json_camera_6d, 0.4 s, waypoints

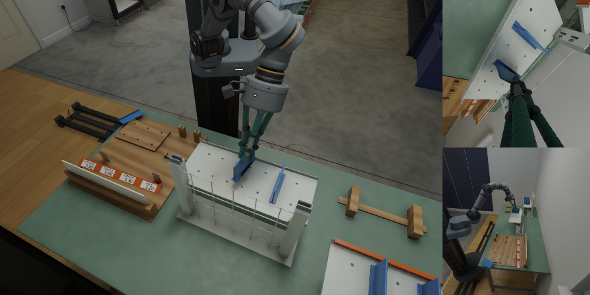R 64 22 661, -21 88 42, 81 40 -43, 8. Base. Camera 768, -3 -66 -75
{"arm": {"position": [0.064, 0.022, 0.661], "rotation": [0.551, -0.248, 0.797, 0.806, 0.404, -0.432], "gripper": 0.008}, "base": [0.000, 0.000, 0.000]}

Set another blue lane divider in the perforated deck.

{"arm": {"position": [0.071, 0.035, 0.662], "rotation": [0.389, -0.355, 0.850, 0.909, 0.298, -0.291], "gripper": 0.000}, "base": [0.000, 0.000, 0.000]}
